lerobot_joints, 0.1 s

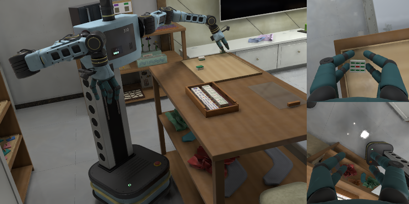R joints 92 83 -77 124 -82 102 41, 373 -328 189, 0 0 -100, -100 -1 0, 56, tips 19 -36 131, 19 36 131, -19 36 131, -19 -36 131. L joints 88 114 -105 66 99 -51 85, 221 807 55, 29 30 -91, 71 -70 0, 19, tips 18 20 129, 19 -15 128, -19 -26 131, -19 25 131. Torso joints 604. Base. Camera 1272 -964 648, -65 64 -42, 73 67 -11
{"right_j1.pos": 92.2, "right_j2.pos": 83.1, "right_j3.pos": -77.3, "right_j4.pos": 123.6, "right_j5.pos": -81.5, "right_j6.pos": 101.8, "right_j7.pos": 40.7, "right_grip.pos": 50, "right_thumb_x.pos": 18.6, "right_thumb_y.pos": -35.9, "right_thumb_z.pos": 130.8, "right_index_x.pos": 18.6, "right_index_y.pos": 36.0, "right_index_z.pos": 131.3, "right_middle_x.pos": -18.6, "right_middle_y.pos": 35.8, "right_middle_z.pos": 130.7, "right_ring_x.pos": -18.6, "right_ring_y.pos": -35.9, "right_ring_z.pos": 131.2, "left_j1.pos": 88.4, "left_j2.pos": 114.2, "left_j3.pos": -104.5, "left_j4.pos": 66.1, "left_j5.pos": 99.0, "left_j6.pos": -50.7, "left_j7.pos": 85.3, "left_grip.pos": 17, "left_thumb_x.pos": 18.3, "left_thumb_y.pos": 19.8, "left_thumb_z.pos": 129.1, "left_index_x.pos": 18.6, "left_index_y.pos": -15.0, "left_index_z.pos": 127.9, "left_middle_x.pos": -18.6, "left_middle_y.pos": -26.1, "left_middle_z.pos": 131.0, "left_ring_x.pos": -18.6, "left_ring_y.pos": 25.4, "left_ring_z.pos": 130.6, "t1.pos": 604.2, "forward.pos": 0.0, "left.pos": 0.0, "turn_left.pos": 0.0}

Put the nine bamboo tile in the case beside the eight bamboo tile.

{"right_j1.pos": 92.2, "right_j2.pos": 83.1, "right_j3.pos": -77.3, "right_j4.pos": 123.6, "right_j5.pos": -81.5, "right_j6.pos": 101.8, "right_j7.pos": 40.6, "right_grip.pos": 50, "right_thumb_x.pos": 18.6, "right_thumb_y.pos": -35.6, "right_thumb_z.pos": 131.3, "right_index_x.pos": 18.6, "right_index_y.pos": 35.3, "right_index_z.pos": 131.2, "right_middle_x.pos": -18.6, "right_middle_y.pos": 36.1, "right_middle_z.pos": 130.7, "right_ring_x.pos": -18.6, "right_ring_y.pos": -36.2, "right_ring_z.pos": 131.2, "left_j1.pos": 83.6, "left_j2.pos": 119.5, "left_j3.pos": -93.3, "left_j4.pos": 82.0, "left_j5.pos": 92.3, "left_j6.pos": -56.6, "left_j7.pos": 93.1, "left_grip.pos": 30, "left_thumb_x.pos": 18.3, "left_thumb_y.pos": 25.0, "left_thumb_z.pos": 131.0, "left_index_x.pos": 18.6, "left_index_y.pos": -25.0, "left_index_z.pos": 131.2, "left_middle_x.pos": -18.6, "left_middle_y.pos": -24.2, "left_middle_z.pos": 131.0, "left_ring_x.pos": -18.6, "left_ring_y.pos": 24.6, "left_ring_z.pos": 130.8, "t1.pos": 604.2, "forward.pos": 0.0, "left.pos": 0.0, "turn_left.pos": 0.0}
